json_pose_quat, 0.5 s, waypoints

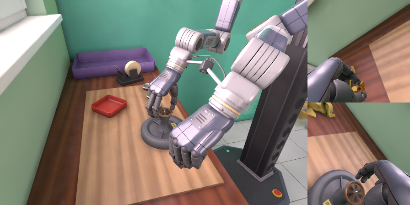R 557 -21 104, 0 0 -100, 98 19 0, 60, tips 15 10 125, 24 84 125, 6 84 125, -10 40 66, -21 39 60. L 645 215 146, 0 0 -100, -100 8 0, 0, tips 15 -37 124, 16 -58 125, 7 -45 63, -10 -43 56, -22 -42 51. Base. Camera 841 435 477, -40 -74 -54, -88 48 -1
{"right": {"position": [0.557, -0.021, 0.104], "rotation": [0.000, -0.635, -0.773, 0.001], "gripper": 0.060, "thumb": [0.015, 0.010, 0.125], "index": [0.024, 0.084, 0.125], "middle": [0.006, 0.084, 0.125], "ring": [-0.010, 0.040, 0.066], "little": [-0.021, 0.039, 0.060]}, "left": {"position": [0.645, 0.215, 0.146], "rotation": [0.001, -0.677, 0.736, -0.001], "gripper": 0.000, "thumb": [0.015, -0.037, 0.124], "index": [0.016, -0.058, 0.125], "middle": [0.007, -0.045, 0.063], "ring": [-0.010, -0.043, 0.056], "little": [-0.022, -0.042, 0.051]}, "base": [0.000, 0.000, 0.000]}

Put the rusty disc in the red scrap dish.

{"right": {"position": [0.557, -0.021, 0.105], "gripper": 0.045, "thumb": [0.015, 0.017, 0.125], "index": [0.024, 0.077, 0.125], "middle": [0.006, 0.074, 0.125], "ring": [-0.010, 0.040, 0.067], "little": [-0.021, 0.039, 0.059]}, "left": {"thumb": [0.016, -0.051, 0.120], "index": [0.018, -0.045, 0.119], "middle": [0.006, -0.045, 0.063], "ring": [-0.010, -0.043, 0.055], "little": [-0.021, -0.041, 0.052]}}
